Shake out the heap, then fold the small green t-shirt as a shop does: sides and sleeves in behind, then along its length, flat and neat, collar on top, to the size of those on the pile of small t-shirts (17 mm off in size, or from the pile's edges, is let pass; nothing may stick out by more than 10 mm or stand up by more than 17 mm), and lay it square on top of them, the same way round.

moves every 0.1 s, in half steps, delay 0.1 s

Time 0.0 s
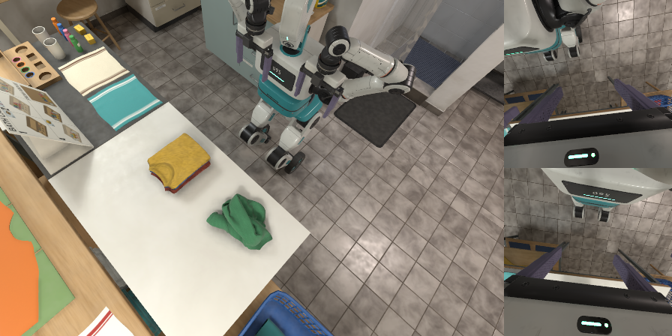C564 R511686451500600500572500430128e485641518 L567686410500600500572500430128e634652414

hold
R482496501493500507500
R456490501482500517500
R440484503477500522500
R434482504475500524500
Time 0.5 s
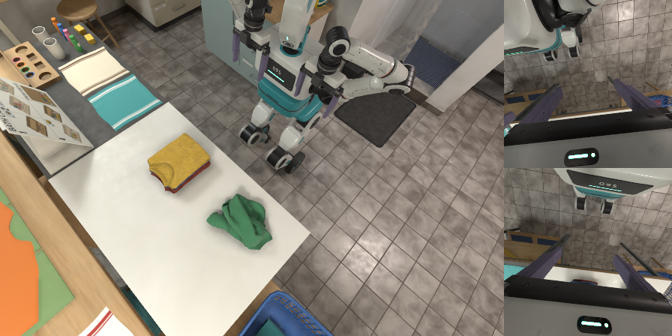C564 R505685451492599491572500430128e484641522 L567686410500600500572500430128e634652414

R434482502475500524500e473506549
R436482502475500524500e466514544
R436482502475500524500e463518538
R436480502475500524500e463520538
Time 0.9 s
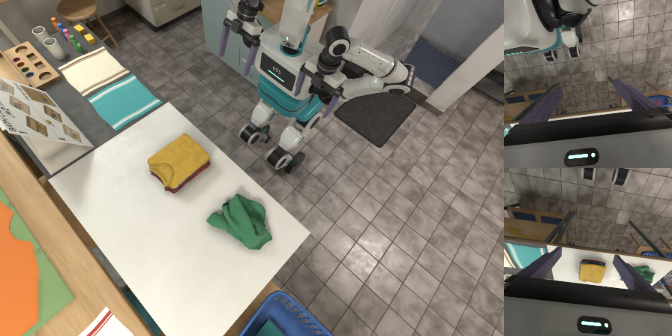C564 R490681452474593473572500430128e478642533 L567686410500600500572500430128e634652414

R436480502475500524500e461524536
R436478504475500524500e468524539
R454484503483500519500
R482492501
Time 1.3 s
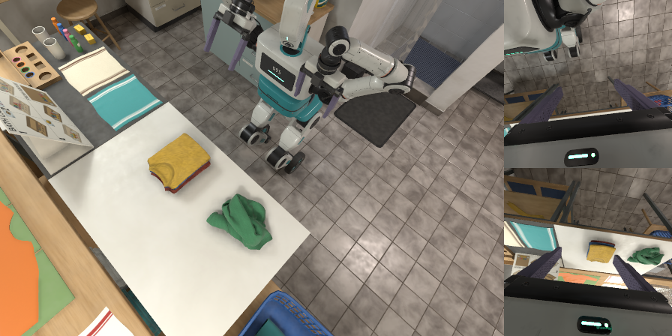C564 R476676453459580457572499430128e470647542 L567686410500600500572500430128e634652414

R498498498
hold
hold
B500500503
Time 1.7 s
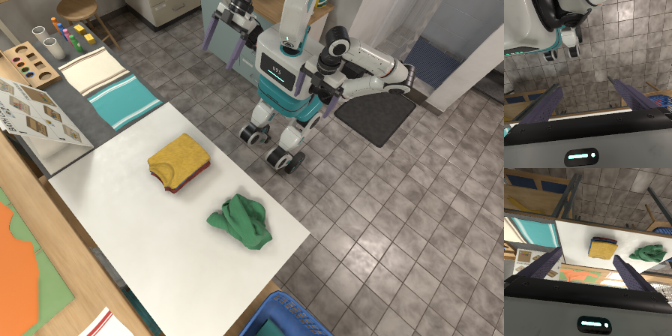C564 R475676453457579456572500430128e469648544 L567686410500600500572500430128e634652414

B500500511
B500500522
B500500533
L502500500 B500500543
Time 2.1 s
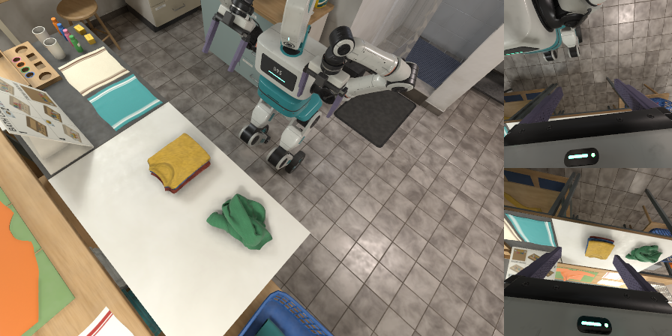C564 R477676448459579454575500434128e468648540 L571686410500600500575500434128e637652416

R502500498 B500500552
B500500560
B500500566
B500500571
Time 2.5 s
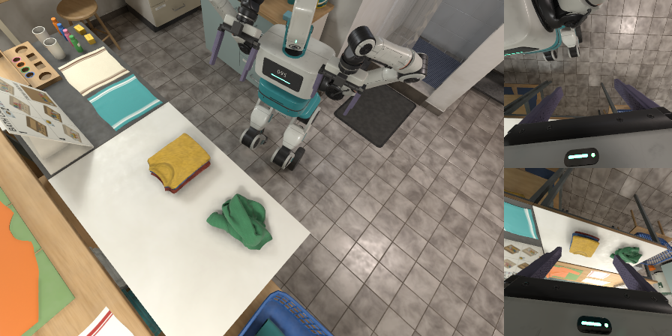C564 R488676434468579448585500447128e463648524 L587686413500600500585500447128e650652428

B500500575
B500500577
B500500577
B500500576
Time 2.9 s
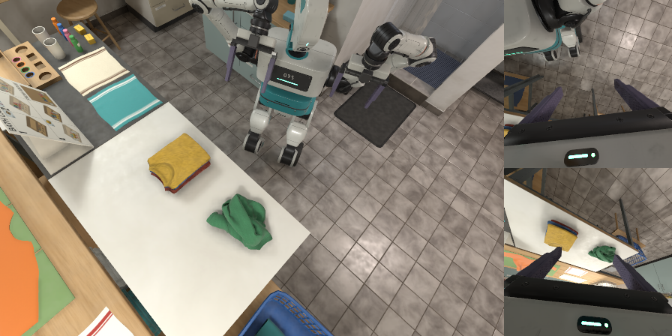C564 R506676418480579442595500468128e461648500 L607686420500600500595500468128e665652449

B500500573
B500500568
B500500562
B500500556
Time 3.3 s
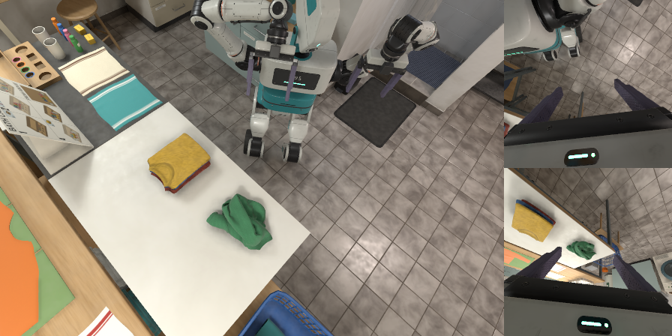C564 R527676407493579439599500490128e465648477 L625686431500600500599500490128e674652472

B500500547
B500500537
R498500500 B500500527
B500500517
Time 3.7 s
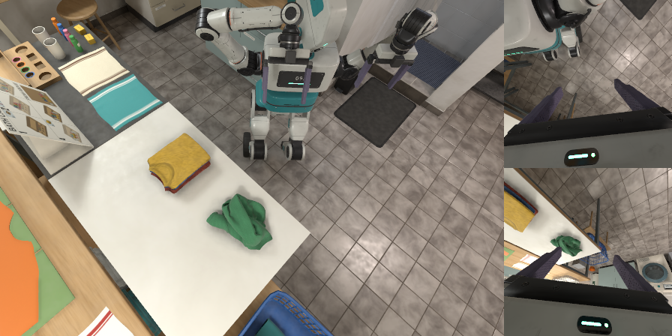C564 R540676402502579439600500503128e470648462 L634686439500600500600500503128e678652489

R498500500 L498500498
B506500501
B515500499
B525500500
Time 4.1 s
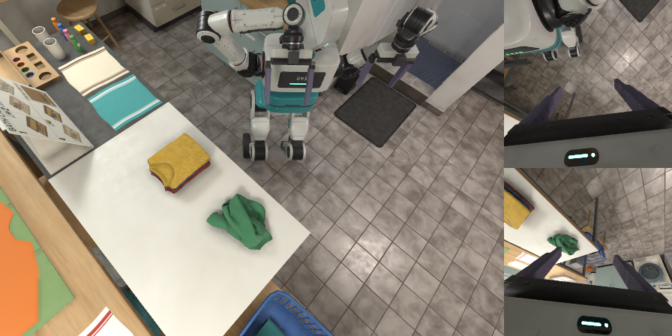C564 R542675401503579439600500505128e471648459 L635686439500600500600500505128e678652491

B534500500
B542500500
B549500500
B556500500
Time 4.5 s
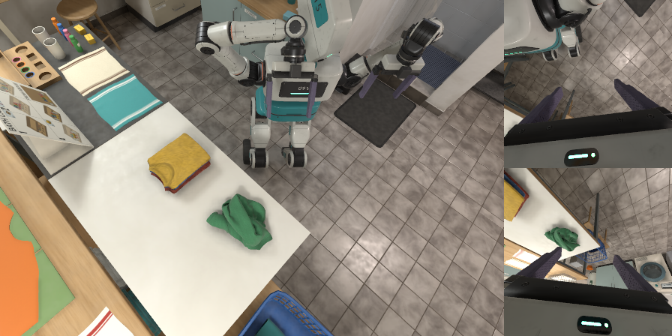C564 R543676384503579439600500505128e471648445 L636686423500600500600500505128e679652477

B561500500
B564500499
B566500499
B567500500
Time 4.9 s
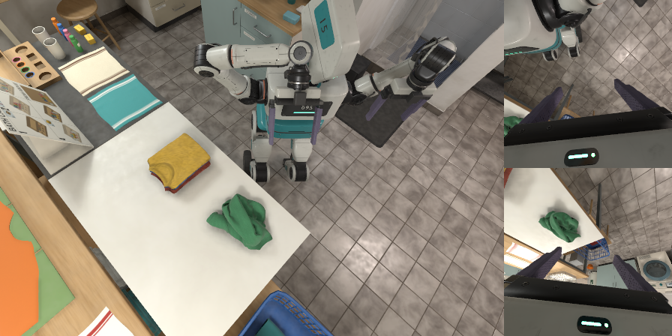C564 R544676357503579439600500505128e473648418 L637686395500600500600500505128e680652451

B567500500
B565500500
B561500499
L500500502 B556500499
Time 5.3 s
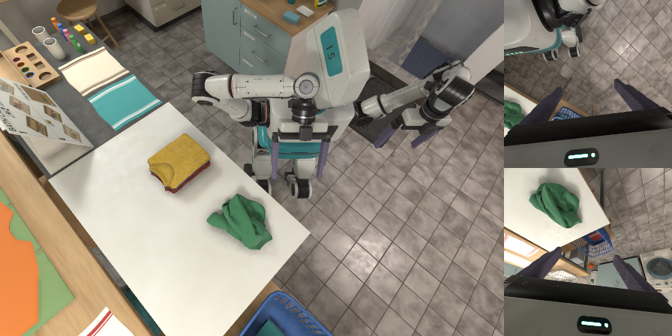C564 R545676327503579439600500505128e474648389 L639686366500600500600500505128e682652421

B551500500
B544500500
B535500500
B526500500
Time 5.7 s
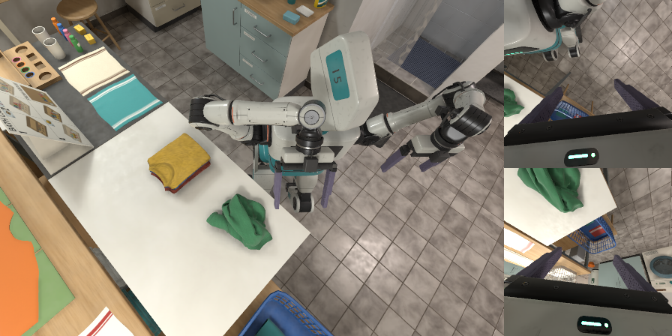C564 R546676306503579439600500505128e475648366 L640686344500600500600500505128e683652398

B517500500
B508500500
B502500496
B499500487
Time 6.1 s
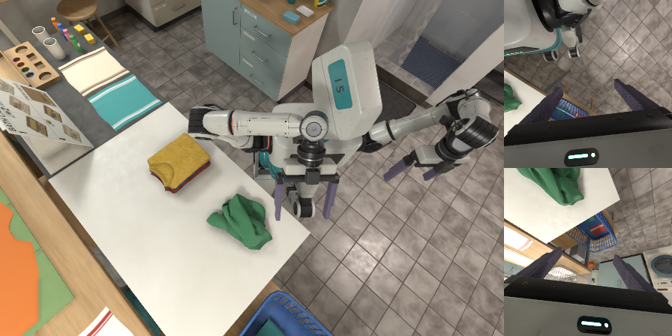C564 R546676300503579439600500505128e476648358 L640686338500600500600500505128e683652389

B499500475
R498500500 B500500464
B501500455
R498500500 L498500498 B501500447
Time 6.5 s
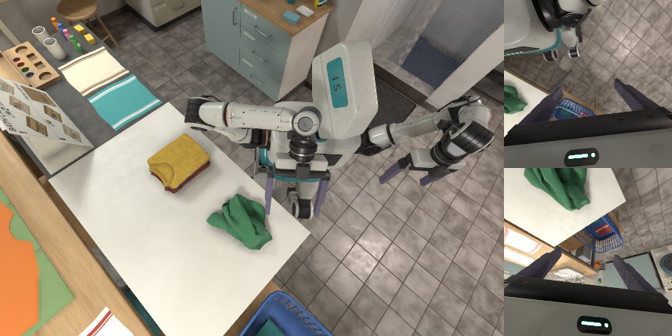C564 R538676303497579439600500496128e473648365 L634686333500600500600500496128e682652382

B501500439
B500500432
R498500500 B500500427
B500500425
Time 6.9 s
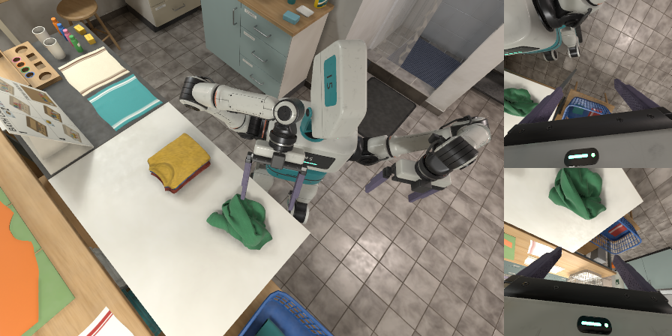C564 R519676311486579440597500477128e468648383 L619686321500600500597500477128e676652362

B500500423
B500500423
B500500425
B500500428
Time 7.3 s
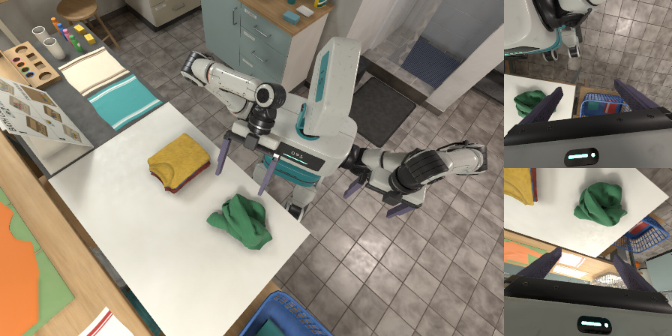C564 R499676326472579445589500455128e466648408 L599686313500600500589500455128e664652338

B500500433
B500500439
B500500447
B500500455
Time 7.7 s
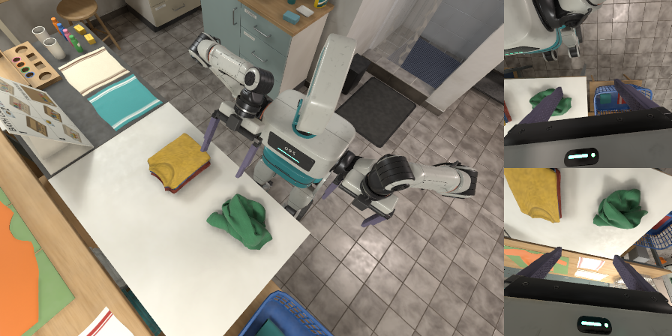C564 R485676342462579452578500438128e470648430 L581686309500600500578500438128e649652320

R502500498 B500500465
L502500500 B500500476
B500500487
hold
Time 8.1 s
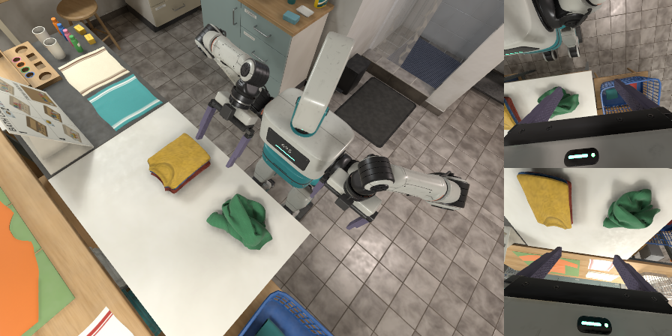C564 R480676351457579456572500431128e474648441 L572686308500600500572500430128e639652312

hold
hold
hold
hold
R500494500 L500494500
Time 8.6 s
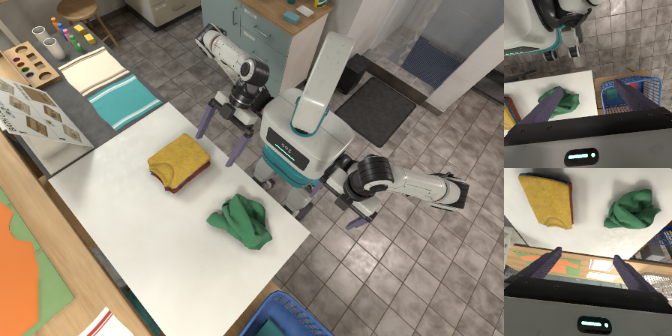C564 R480676351457579456572500430128e474648442 L572686308500600500572500430128e639652312

R500482500e500482500 L500482500e500482500
R500470500e498466500 L500470500e502466500
R500460500e500458500 L500460500e500458500
R500452500e502458500 L500452500e496458501
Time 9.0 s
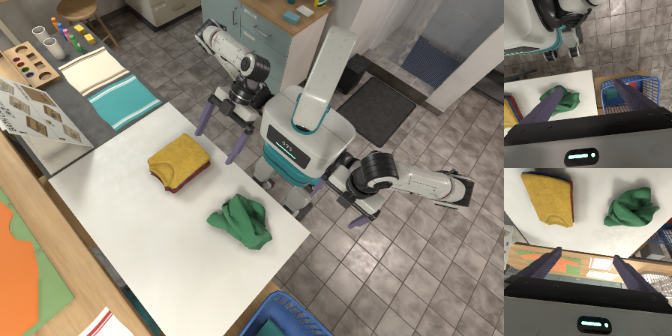C564 R480671351457579456572500430128e474644442 L572681308500600500572500430128e639648312

R500450500e502458498 L500450500e496456503
R500454500e502458498 L500454500e498458502
R500462500e500460500 L500460500e500460500
R500462500e500460502 L500462500e500460498
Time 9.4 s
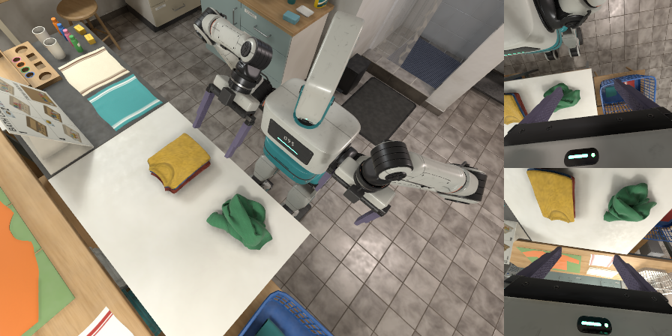C564 R480660351457579456572500430128e475635441 L572670308500600500572500430128e638638312

R500460500e500460500 L500462500e500460500
R500460500e500460500 L500462500e500460500
R500458500e500460500 L500458500e500460500
R500460500e500460500 L500460500e500460500
